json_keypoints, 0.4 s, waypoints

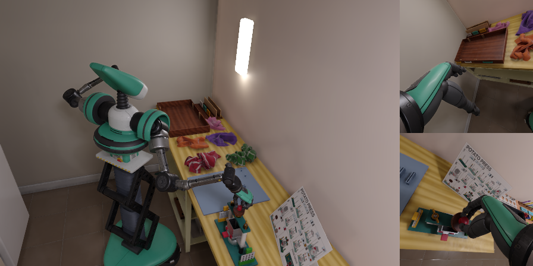R -39 -746 1082, -4 13 -99, 54 -83 -13, 14, tips 15 30 124, 25 58 125, 5 61 124, -10 43 56, -22 42 51. L 394 314 1250, 0 0 -100, -100 0 0, 96, tips 15 12 123, 21 -106 124, 4 -106 125, -13 -107 122, -28 -104 102. Base. Camera -960 -1010 2044, 75 41 -52, 50 -86 4
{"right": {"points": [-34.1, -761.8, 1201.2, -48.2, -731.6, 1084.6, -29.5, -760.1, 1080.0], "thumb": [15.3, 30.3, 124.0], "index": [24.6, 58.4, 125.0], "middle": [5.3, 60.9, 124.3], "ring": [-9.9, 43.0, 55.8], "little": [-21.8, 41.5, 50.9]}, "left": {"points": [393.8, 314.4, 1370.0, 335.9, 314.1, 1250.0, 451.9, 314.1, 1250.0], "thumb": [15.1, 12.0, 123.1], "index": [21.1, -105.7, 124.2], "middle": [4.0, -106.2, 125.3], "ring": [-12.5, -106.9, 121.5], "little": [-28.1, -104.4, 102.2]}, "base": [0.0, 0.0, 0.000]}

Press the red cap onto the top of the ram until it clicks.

{"right": {"points": [-34.9, -764.7, 1193.2, -45.2, -740.3, 1075.7, -34.1, -757.1, 1073.0], "thumb": [18.3, 63.3, 109.0], "index": [19.6, 39.4, 117.0], "middle": [5.3, 45.9, 117.3], "ring": [-10.0, 43.3, 55.7], "little": [-21.2, 41.1, 51.2]}, "left": {"points": [393.8, 313.9, 1370.1, 335.9, 313.7, 1250.1, 451.9, 313.6, 1250.2]}}
